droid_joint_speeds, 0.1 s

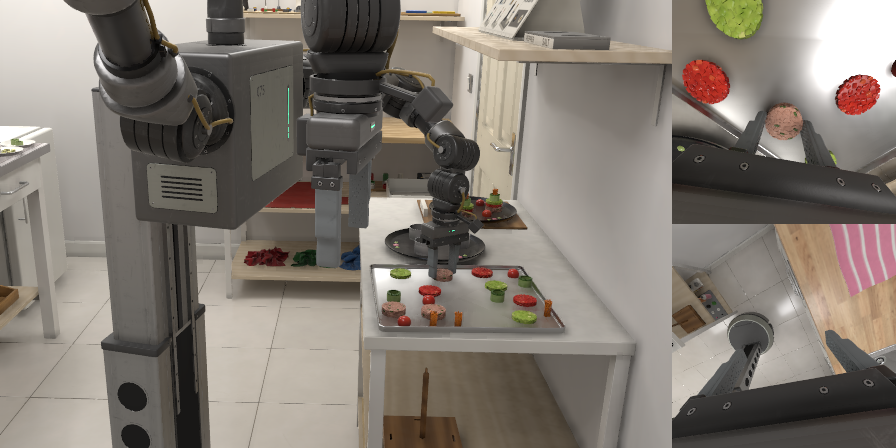R joints -9 131 13 111 -75 38 124, 386 -507 1302, 0 0 -100, 0 -100 0, 110. L joints 76 65 -108 107 -62 -14 86, 397 447 905, 0 0 -100, -70 -72 0, 49. Torso joints 871. Base. Camera 541 -1146 1521, -24 92 -30, 97 25 2

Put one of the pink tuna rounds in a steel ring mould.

[0.02, -0.01, -0.01, 0.01, -0.01, 0.00, 0.00, 0.00, 0.25, 0.27, 0.03, 0.23, -0.18, 0.10, -0.03, 0.56, 0.000, 0.000, 0.000, 0.00]
